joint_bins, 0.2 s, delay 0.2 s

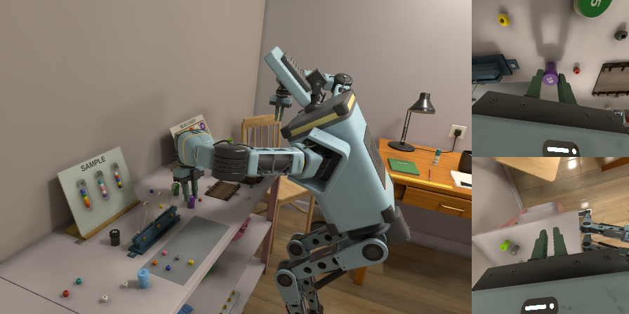R joints 38 113 7 121 115 -88 122, 380 -424 183, 1 -1 -100, -100 2 -1, 13. L joints 140 58 -112 103 -80 89 23, 484 347 43, -17 6 -98, -33 -95 0, 29. Torso joints 299. Base. Camera -43 1348 677, 32 -87 -38, -92 -37 8

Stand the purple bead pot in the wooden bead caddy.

128 128 128 128 128 128 128 30 134 128 132 128 133 136 130 52 128 128 128 128
